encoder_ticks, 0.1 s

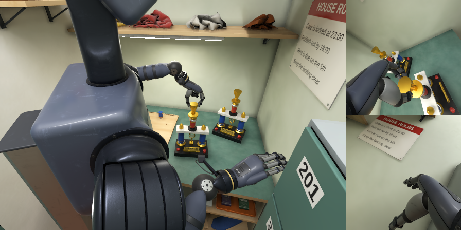R joints -11 12 -38 128 -70 -44 63, 468 -83 1138, 84 -2 -54, 54 -2 84, 96, tips 15 -12 123, 21 106 124, 4 106 125, -13 107 122, -28 104 102. L joints -27 68 28 124 66 -65 13, 422 403 1123, -1 0 -100, -98 18 1, 37, tips 16 -21 124, 24 -72 125, 6 -73 125, -10 -40 61, -21 -39 55. Torso joints 879. Base. Camera 78 -360 1602, 24 80 -55, 96 -29 -1
1923,2190,1615,3506,1246,1542,2769,96,15,-12,123,21,106,124,4,106,125,-13,107,122,-28,104,102,1743,2820,2367,3460,2793,1311,2194,37,16,-21,124,24,-72,125,6,-73,125,-10,-40,61,-21,-39,55,879,0,0,2048

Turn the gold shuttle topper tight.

1924,2190,1616,3504,1247,1542,2769,96,15,-12,123,21,106,124,4,106,125,-13,107,122,-28,104,102,1763,2864,2348,3354,3050,1340,1797,22,15,-33,122,23,-67,124,6,-68,124,-10,-40,58,-21,-40,53,879,0,0,2048
